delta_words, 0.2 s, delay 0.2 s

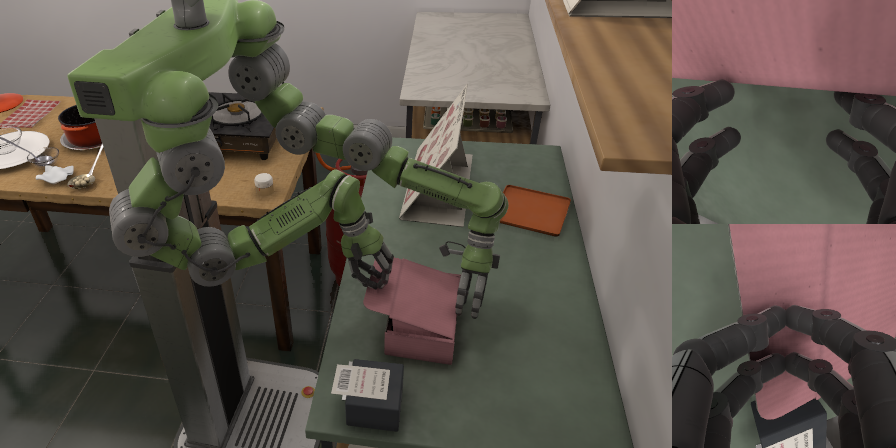R 62 958 1041, 33 94 -9, 91 -34 -23, 0, tips 18 -5 146, 18 8 146, -18 7 146, -18 -6 145. L 277 1029 1015, -15 90 -41, 31 44 84, 65, tips 19 40 147, 18 -41 147, -18 -40 147, -18 40 146. Base. Camera 1098, -2 61 80, 100 4 0

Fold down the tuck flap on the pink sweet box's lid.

R left 16 down 64 away 5 tipnear 2 tipright 10 open 1t500506497i500490496m500489496r500510496 L down 1 tipaway 0 close 2t500499500i500501500m500500500r500500500 B500500500
